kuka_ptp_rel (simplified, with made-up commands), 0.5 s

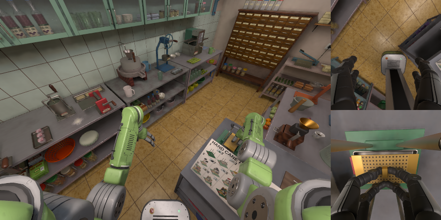R joints 36 30 38 14 30 -99 41, 523 -526 70, -2 0 -100, 69 -72 -1, 7, tips 18 -13 146, 18 10 145, -18 5 145, -18 -5 145. L joints -8 -37 94 55 119 149 -143, 435 148 214, 0 0 -100, 0 -100 0, 126, tips 18 74 147, 18 -74 147, -18 -74 147, -18 74 147. Torso joints 808. Base. Camera 114 -1 836, 69 1 -72, 1 -100 0

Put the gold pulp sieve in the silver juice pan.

R: PTP_REL {A1 -0.05, A2 3.44, A3 -6.93, A4 -0.35, A5 -2.19, A6 5.08, A7 -2.09}
R: GRIP(0.0)
